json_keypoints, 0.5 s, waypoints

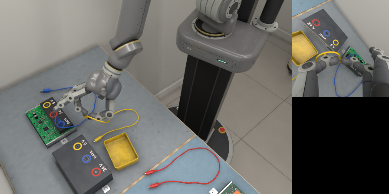R 536 -215 994, 60 -21 -77, 29 -84 46, 4, tips 0 -16 160, 30 95 176, 0 11 160, -30 95 176. Camera 848 218 1701, -54 -34 -77, -54 84 1
{"arm": {"points": [463.6, -190.2, 1086.7, 532.7, -205.5, 989.0, 539.4, -225.4, 999.8], "thumb": [0.0, -16.0, 159.7], "index": [30.3, 95.5, 176.1], "middle": [0.0, 10.9, 159.9], "ring": [-30.3, 94.7, 176.4]}}

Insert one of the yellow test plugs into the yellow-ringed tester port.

{"arm": {"points": [478.9, -164.3, 1047.5, 568.6, -187.3, 970.6, 563.9, -206.5, 973.4], "thumb": [0.0, 9.0, 140.7], "index": [30.3, 95.1, 176.3], "middle": [0.0, -23.2, 132.9], "ring": [-30.3, 94.5, 176.5]}}
